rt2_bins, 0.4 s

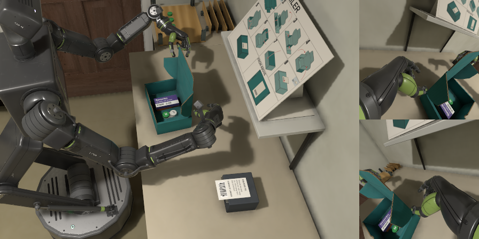R 586 -157 166, -15 80 -57, 98 18 0, 28, tips 15 17 125, 15 76 126, 6 43 74, -10 40 66, -22 39 60. L 594 160 169, -20 -80 -57, -97 24 -1, 27, tips 15 -18 125, 15 -76 126, 6 -43 74, -10 -40 66, -21 -39 59. Base. Camera 227 -904 1184, 20 57 -80, 95 -30 2

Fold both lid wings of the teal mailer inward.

0 125 134 128 128 125 128 126 128 117 128 128 139 128 128 128 128 128 128 128 128 128 128 123 117 129 128 125 130 125 128 140 128 128 117 128 128 128 128 128 128 128 128 128 128 128 128 128
